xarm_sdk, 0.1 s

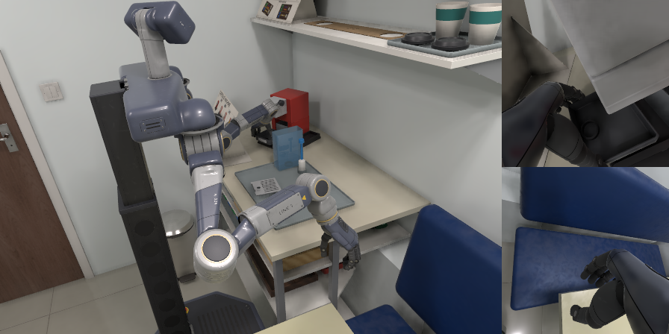R 364 -403 114, -22 11 -97, 79 -56 -25, 44, tips 15 17 124, 21 76 126, 4 77 125, -12 77 122, -27 79 109. L 541 549 69, 23 10 -97, 36 -93 -1, 96, tips 15 16 122, 21 -105 124, 4 -105 125, -13 -105 122, -28 -98 105. Base. Camera -51 -1045 827, 26 84 -48, 94 -34 -9
right.set_servo_cartesian([364.4, -403.0, 114.0, -165.8, 1.9, 55.5])
right.set_gripper_position(393)
right.move_thumb(15.0, 17.1, 124.4)
right.move_index(20.6, 76.2, 125.9)
right.move_middle(3.6, 76.6, 125.0)
right.move_ring(-12.4, 76.9, 121.8)
right.move_little(-27.4, 78.8, 109.2)
left.set_servo_cartesian([540.6, 549.3, 69.3, -179.2, -14.8, 20.7])
left.set_gripper_position(850)
left.move_thumb(14.6, 15.7, 121.7)
left.move_index(21.0, -105.3, 124.1)
left.move_middle(4.2, -105.1, 125.4)
left.move_ring(-12.6, -105.1, 121.6)
left.move_little(-27.7, -98.4, 105.4)
base.move(0.0, 0.0, 0.0)

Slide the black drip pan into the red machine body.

right.set_servo_cartesian([364.5, -402.9, 113.9, -165.8, 1.9, 55.5])
right.set_gripper_position(395)
right.move_thumb(15.1, 17.1, 124.4)
right.move_index(21.0, 77.0, 125.9)
right.move_middle(3.6, 76.6, 124.9)
right.move_ring(-12.5, 77.3, 121.7)
right.move_little(-27.3, 78.7, 109.2)
left.set_servo_cartesian([540.5, 549.5, 67.4, -179.5, -13.4, 20.8])
left.set_gripper_position(809)
left.move_thumb(14.2, -6.9, 126.8)
left.move_index(21.1, -93.1, 127.9)
left.move_middle(3.9, -98.7, 126.1)
left.move_ring(-12.5, -101.2, 122.4)
left.move_little(-27.9, -100.1, 105.1)
base.move(0.1, 0.0, 0.0)
